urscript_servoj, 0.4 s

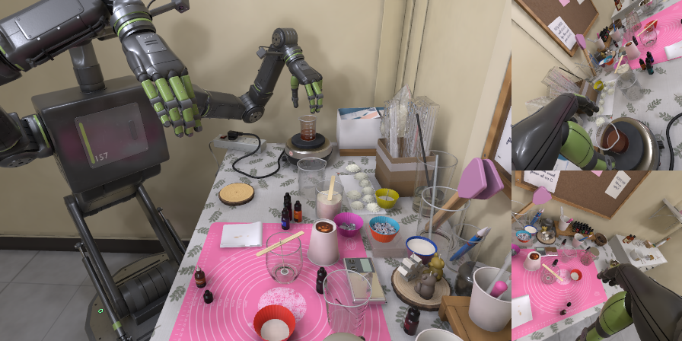R joints 126 10 -81 77 -92 99 -113, 476 23 351, 0 0 -100, 100 0 0, 96, tips 15 -12 123, 21 106 124, 4 106 125, -13 107 122, -28 104 102. L joints -16 65 74 109 87 -107 -10, 282 533 189, 10 -1 -100, -99 14 -10, 80, tips 15 0 124, 23 -94 125, 6 -95 125, -10 -40 66, -22 -39 60. Torso joints 235. Camera 1001 -206 550, -70 52 -49, 62 78 -7
servoj([2.2055, 0.1734, -1.4117, 1.3480, -1.6143, 1.7205, -1.9716]) # right
rq_move(0) # right
set_thumb([0.015, -0.012, 0.123]) # right
set_index([0.021, 0.106, 0.124]) # right
set_middle([0.004, 0.106, 0.125]) # right
set_ring([-0.013, 0.107, 0.122]) # right
set_little([-0.028, 0.104, 0.102]) # right
servoj([-0.2744, 1.1267, 1.2966, 1.9059, 1.5184, -1.8758, -0.1743]) # left
rq_move(43) # left
set_thumb([0.015, 0.000, 0.124]) # left
set_index([0.023, -0.094, 0.125]) # left
set_middle([0.006, -0.095, 0.125]) # left
set_ring([-0.010, -0.040, 0.066]) # left
set_little([-0.022, -0.039, 0.060]) # left
set_torso([0.235])

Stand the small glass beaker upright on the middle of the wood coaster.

servoj([2.2046, 0.1734, -1.4125, 1.3506, -1.6152, 1.7197, -1.9695]) # right
servoj([-0.2921, 1.1197, 1.2998, 1.9104, 1.5165, -1.8621, -0.1794]) # left
rq_move(42) # left
set_little([-0.021, -0.039, 0.060]) # left
